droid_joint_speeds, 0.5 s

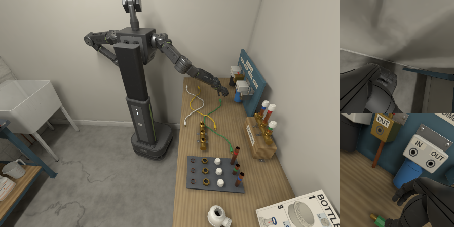R joints 107 135 -135 81 56 -17 51, 101 -720 921, 21 2 -98, 30 -95 5, 32, tips 12 17 104, 20 62 105, 5 62 105, -8 34 56, -18 33 50. L joints -58 89 -20 139 162 10 -1, 162 166 967, -7 -96 -28, -46 -22 86, 81, tips 13 10 103, 18 -89 104, 3 -90 105, -11 -90 102, -24 -88 86. Torso joints 874. Base. Camera -1090 -759 1723, 68 31 -66, 37 -93 -5

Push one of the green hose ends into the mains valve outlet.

[0.26, 0.05, -0.18, -0.17, -0.14, 0.04, 0.01, 0.59, 0.000, 0.000, 0.000, 0.000, 0.000, 0.000, 0.000, 0.000, 0.000, 0.000, 0.000, 0.000, 0.000, 0.000, 0.000, 0.00, 0.00, 0.00, 0.00, 0.00, 0.00, 0.00, 0.00, 0.000, 0.000, 0.000, 0.000, 0.000, 0.000, 0.000, 0.000, 0.000, 0.000, 0.000, 0.000, 0.000, 0.000, 0.000, 0.000, 0.000, 0.000, 0.000]
